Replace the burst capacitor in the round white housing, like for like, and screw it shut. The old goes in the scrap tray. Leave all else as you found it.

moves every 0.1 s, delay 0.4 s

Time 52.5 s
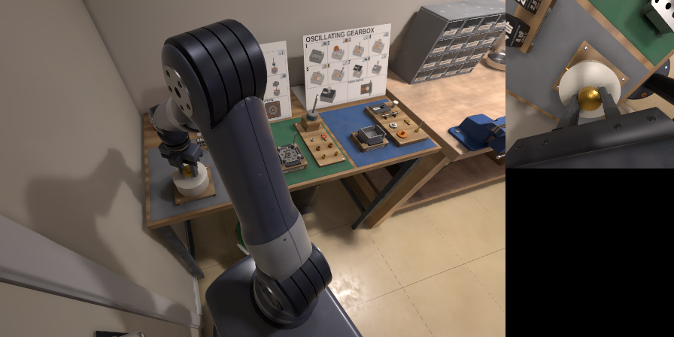C553 R442649358499600501598501478037e484535309

R500499499499449499500
R500499499500449499500
R500499499500448499500
R500499499500449499500
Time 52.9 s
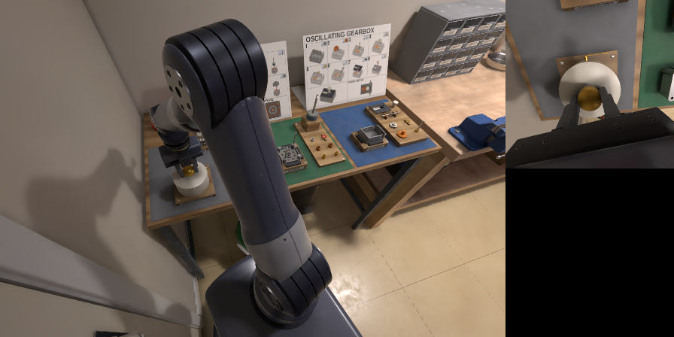C553 R443649358499600501585501553037e484535309

R500499499500449499500
R500499499500448500500
R500499499500449500500
R500499499500449500500
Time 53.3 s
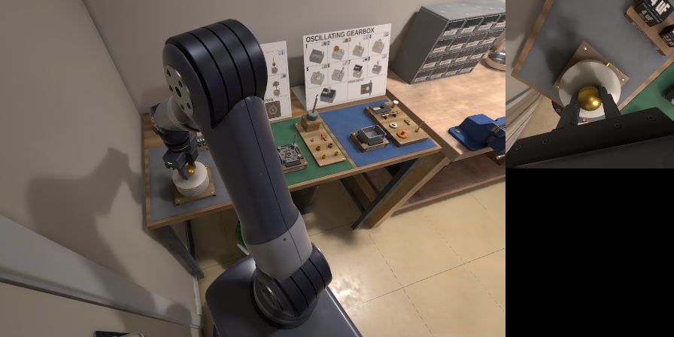C553 R443649358499600500522500598037e484535309

R500499499499449500500
R500499499499448500500
R500499498499448500500
R500499498499448500500
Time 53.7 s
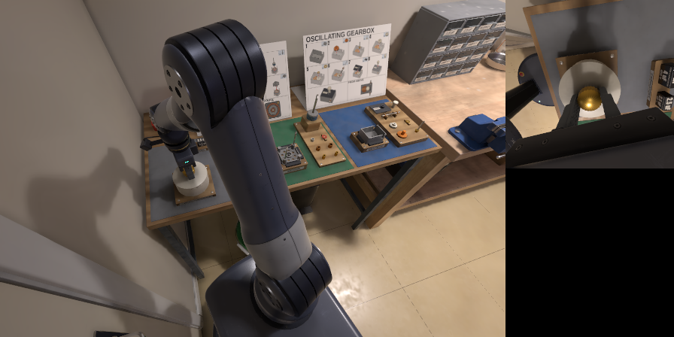C553 R443649358500600500447500585037e484535309

R500499498499449499500
R500499498499453499510
R500499498499469499507
hold
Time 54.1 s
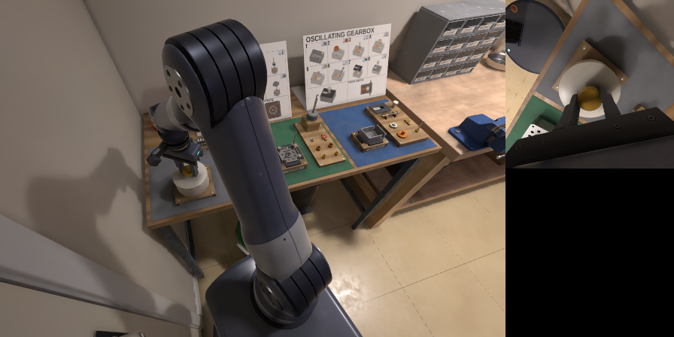C553 R443649358500600500405500532037e484535309

R501500500
hold
hold
hold
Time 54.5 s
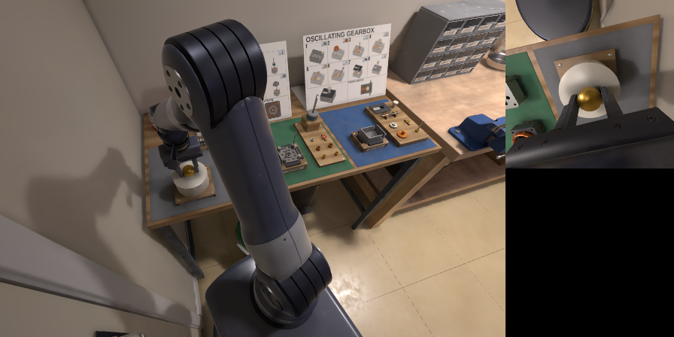C553 R442649358500600500409500459044e484535309

R501499500500522500500
R501499500501543500500
R501500500501551500500
R501500499500552500500
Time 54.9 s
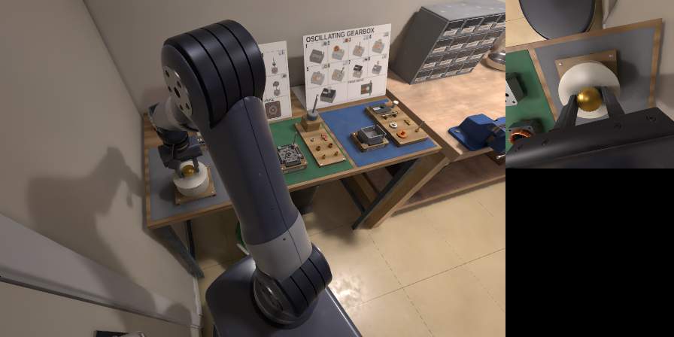C553 R442649358500600500409500458044e484535310

R501499499500552500500
R500499500501552500500
R500499500501551500500
R501500500500551500500
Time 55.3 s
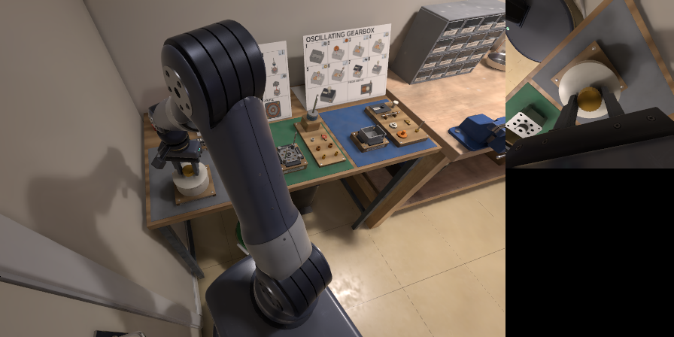C553 R443649358500600500402500518044e484535310

R501500500500551500500
R501499499501552500500
R501499499501552500500
R501499500500552500500
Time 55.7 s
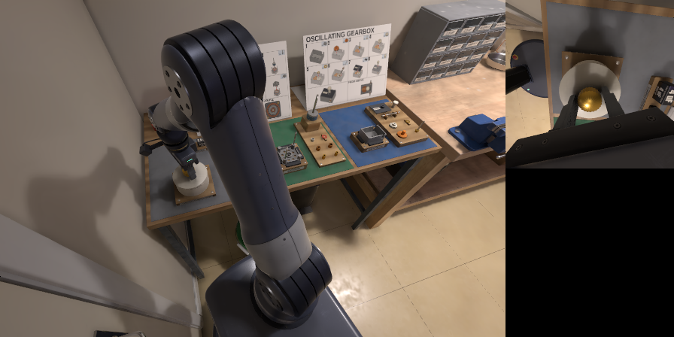C553 R442649358500600500443500582044e484535310

R501500500500552500500
R501500500501552500500
R501499499501550500500
R501499500500551500500
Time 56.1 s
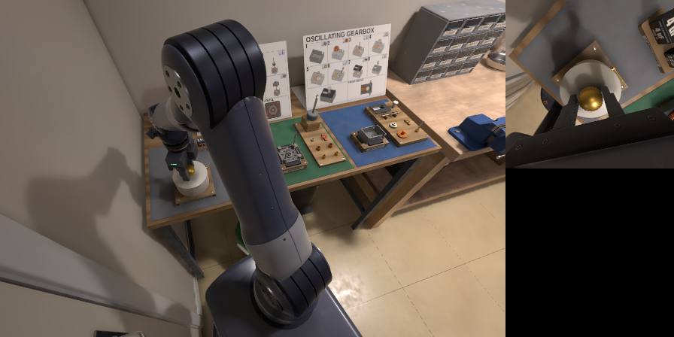C553 R442649358500600500518500598044e484535309

R501499500500552500500
R501500500501552500500
R501500499501552500500
R501499499500552501500
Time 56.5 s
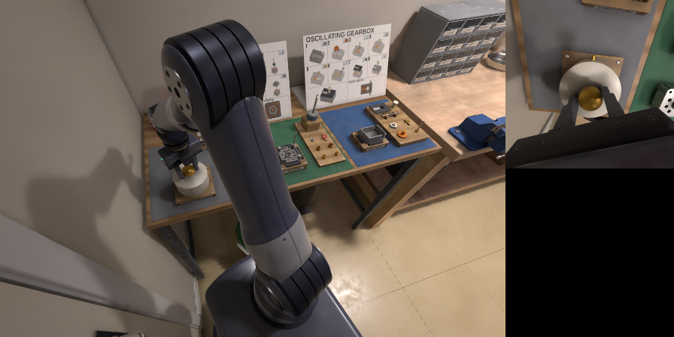C553 R443649358500600500582500557044e484535309

R501499500500551501500
R501499500501552500500
R500500500501552500500
R500500499500552500500
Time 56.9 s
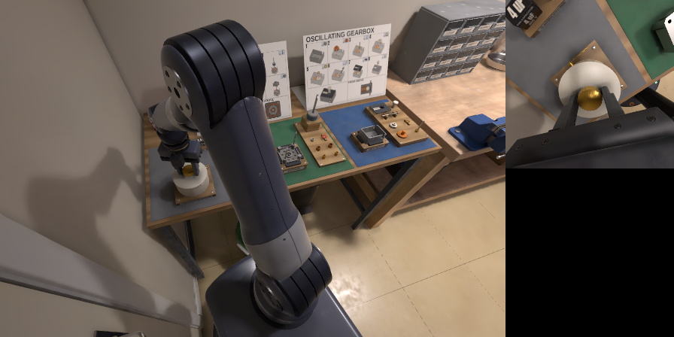C553 R443649358500600500598500482044e484535310

R501499500500551500500
R501499500501552500500
R501499500501552500500
R501500499500548500500
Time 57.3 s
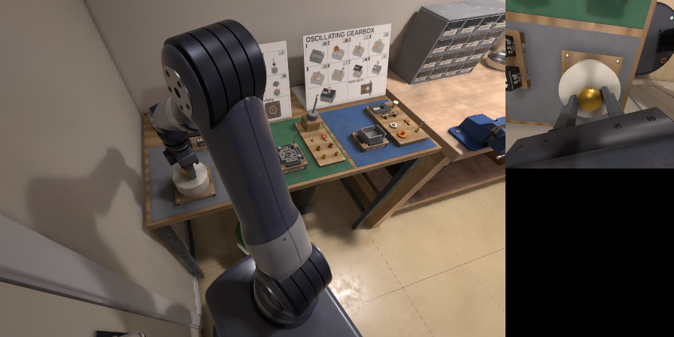C553 R442649358500600500557500418044e484535309

R501500500500530500500
R501499500500510500500
hold
R501499499500500500483
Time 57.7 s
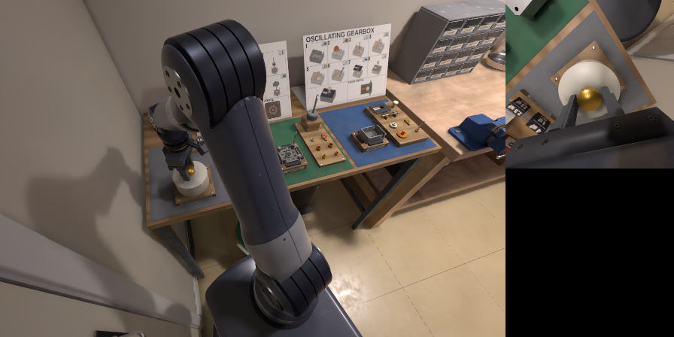C553 R442649358500600500483500401044e484535309

hold
hold
R500500499
hold
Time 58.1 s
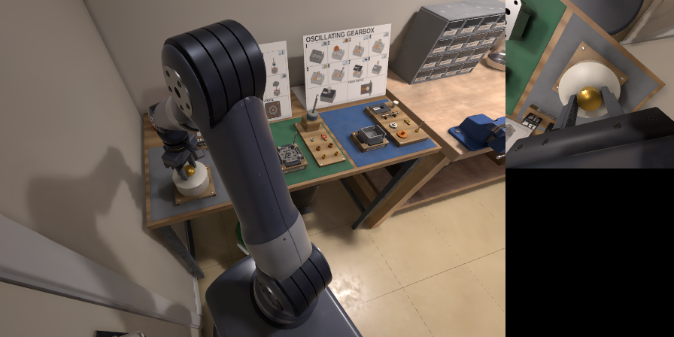C553 R443649358500600500466500406044e484535310

hold
R500500499500478500500
R500500499500456500500
R500500499499448500500
R500500499499448500500
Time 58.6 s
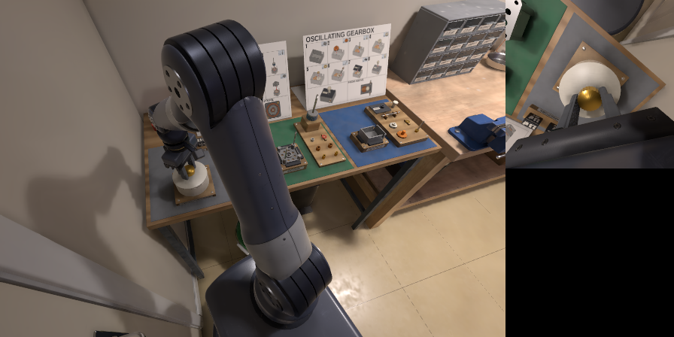C553 R443649358500600500466500406037e484535310

R500500499499448500500
R500500499499448500500
R500500499499448500500
R500500499499447500500
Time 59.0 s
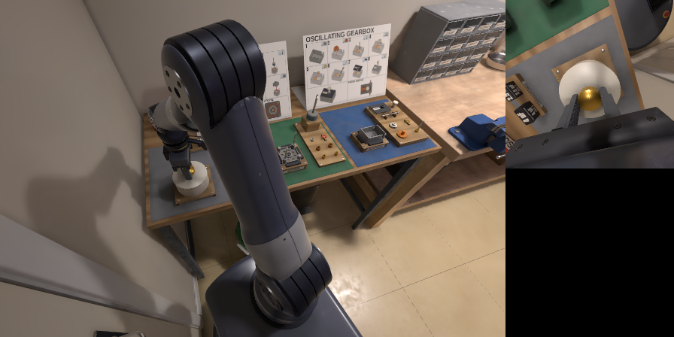C553 R442649358500600501526500404037e484535309

R500500499499447500500
R500500499499448499500
R500500499499448499500
R500500499499447499500
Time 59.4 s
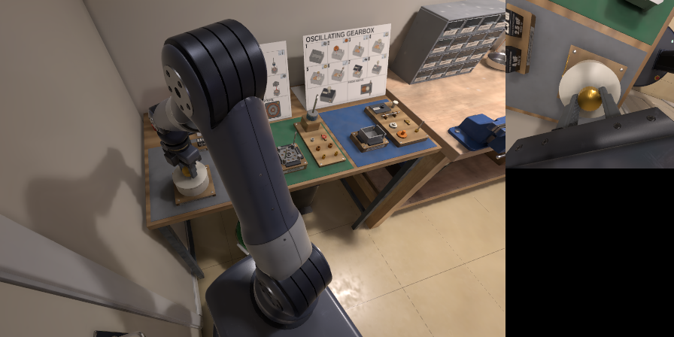C553 R442649358500600501587501450037e484535309

R500500499499448499500
R500500499499448499500
R500500499499447499500
R500500499499447499500
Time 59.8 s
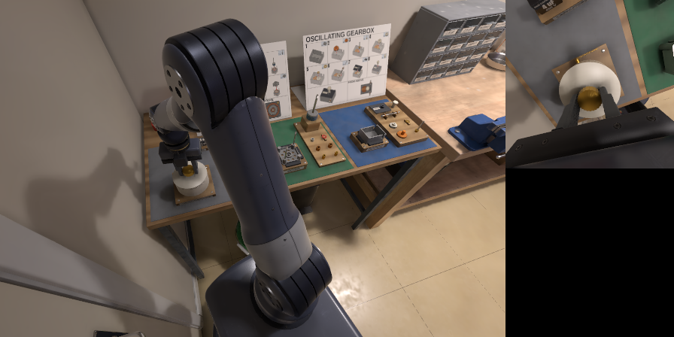C553 R442649358499600501597501526037e484535309

R500500499500448499500
R500500499500448499500
R500500499500447499500
R500500499500447500500
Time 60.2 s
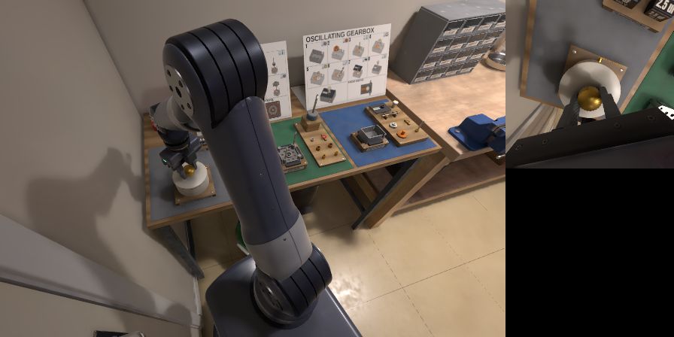C553 R443648358499600500550500587037e484535309

R500500499499447500500
R500500499499448500500
R500500499499448500500
R500500499499448500500
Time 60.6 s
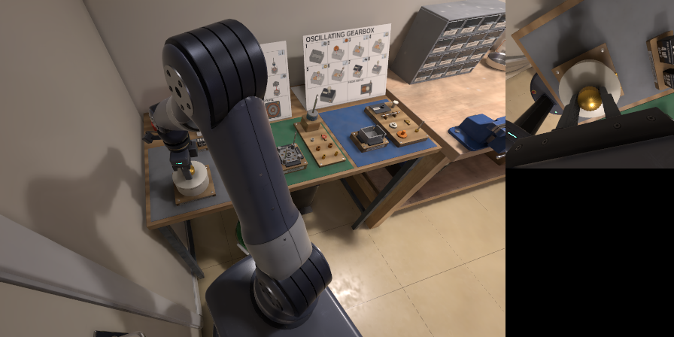C553 R443648358500600500475500597037e484535309

R500500499499447499500
R500500499499447499500
R500500499499447499500
R500500499499451499510
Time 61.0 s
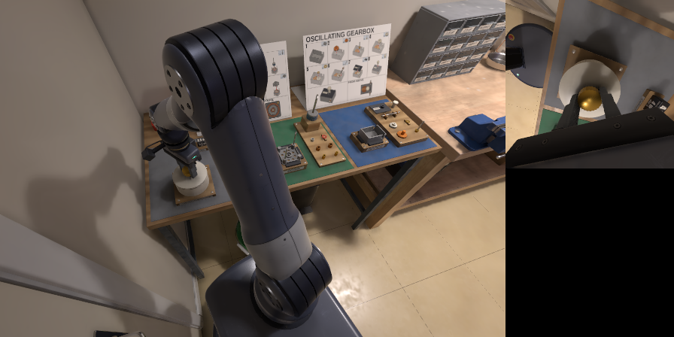C553 R443648358499600500414499551037e484535309

R500500499499470499507
hold
R501499499500498500500
hold
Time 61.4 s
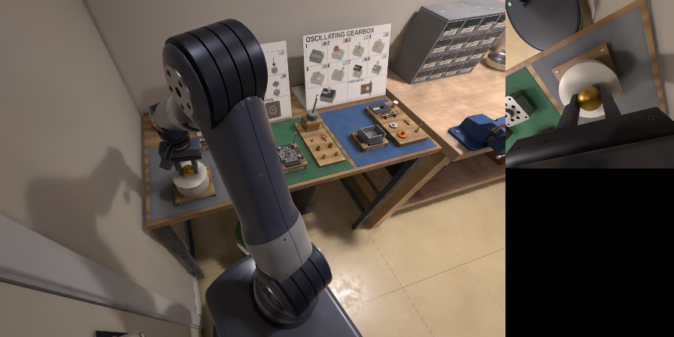C553 R442648358499600500403499476037e484535309

hold
hold
R501500500500523500500
R501500500500546500500
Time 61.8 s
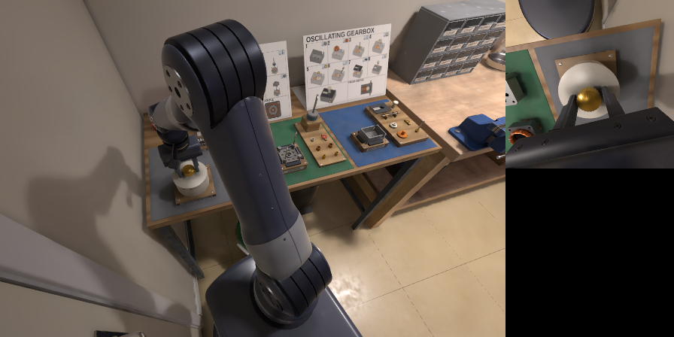C553 R442648358500600500409500458044e484535309

R501499500500554500500
R501499500501553500500
R501499500501554500500
R501499500500554500500
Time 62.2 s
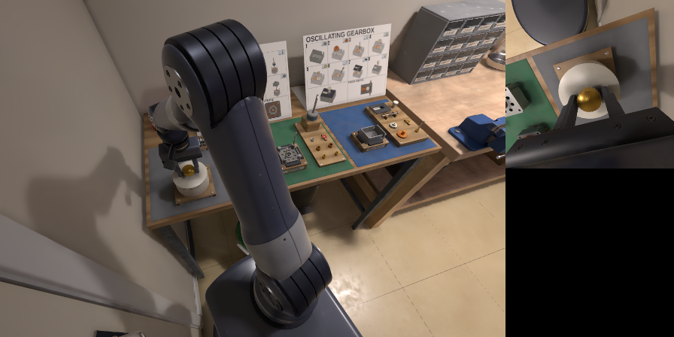C553 R442649358500600500402500481044e484535309

R501500500500554500500
R500500499500553500500
R500500499500554500500
R501499500500554500500
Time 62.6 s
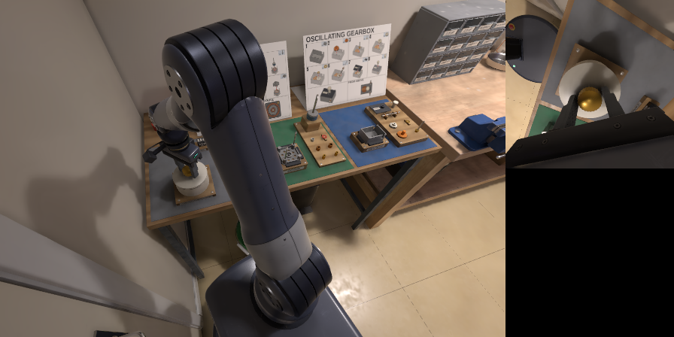C553 R443648358500600500419500559044e484535309

R501499500500554500500
R501499500501554500500
R501500500501555500500
R501500499500554500500
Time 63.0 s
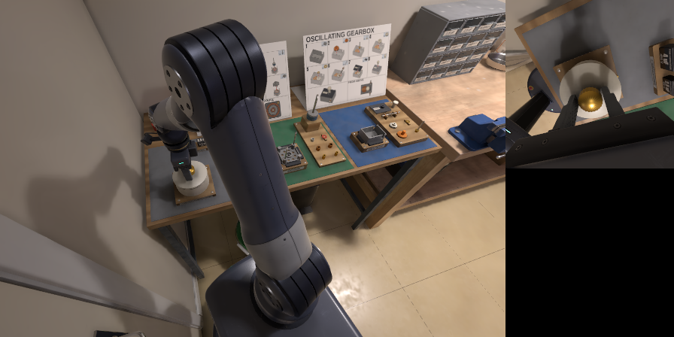C553 R442648358500600500487500599044e484535309

R501499499500554500500
R501499500500554500500
R501499500500554500500
R501500500500554500500
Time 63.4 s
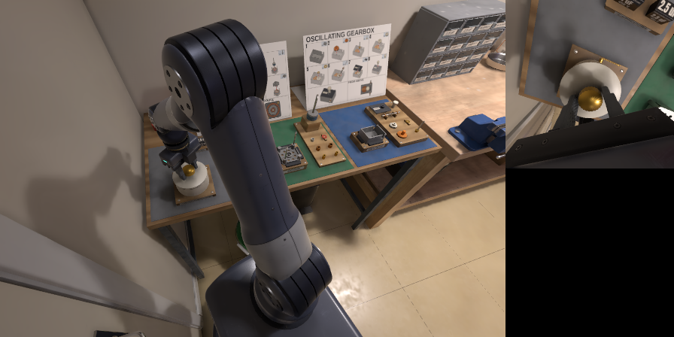C553 R442648358500600501564500577044e484535309

R501500500501554500500
R501499500501553500500
R501499499500554500500
R501499499500554500500
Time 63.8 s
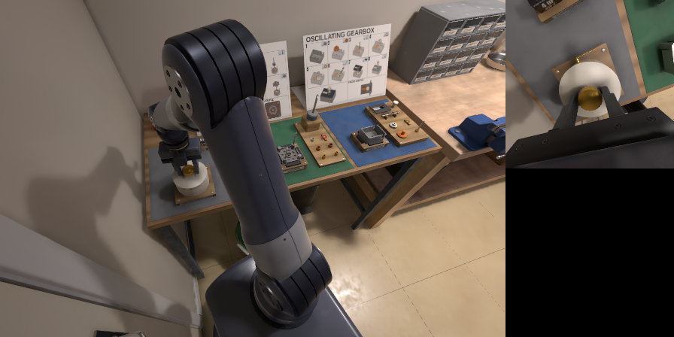C553 R442648358500600500600500505044e484535309

R501500500501555500500
R500500500501555500500
R500500499501554500500
R501499500500554500500
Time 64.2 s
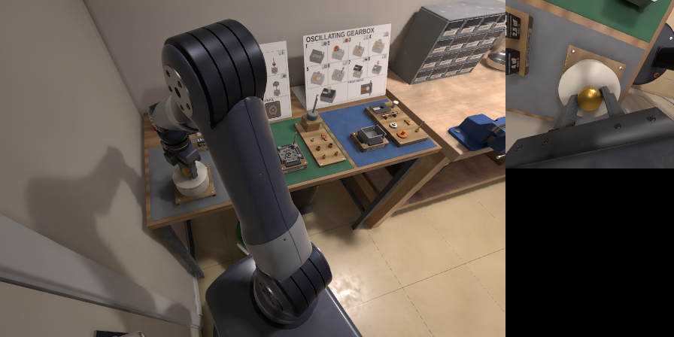C553 R443648358500600500573500431044e484535309

R501499500500554500500
R501499500501550500500
R501500499501531500500
R501500499500511500500
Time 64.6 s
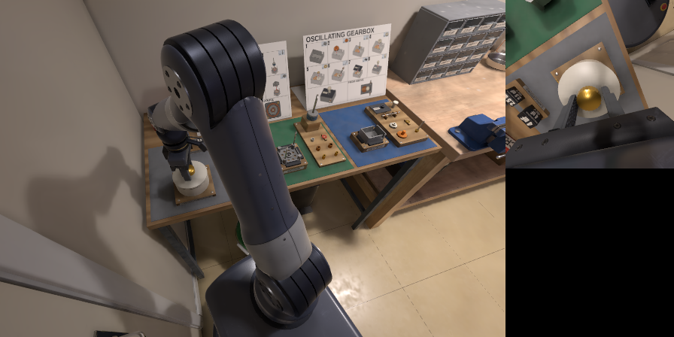C553 R442649358500600500509500400044e484535309

hold
R501499500500500500483
hold
hold
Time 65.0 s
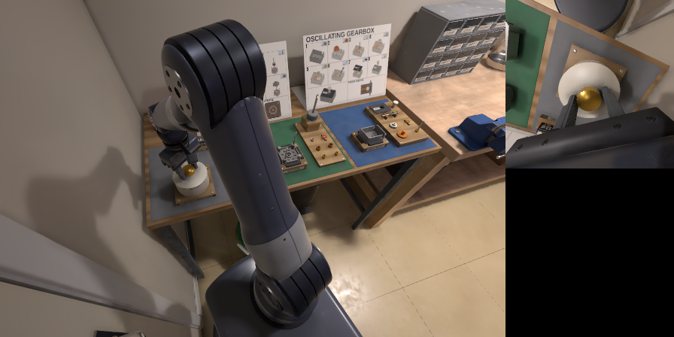C553 R442648358500600500444500417044e484535309

hold
hold
hold
R500499499500477500500
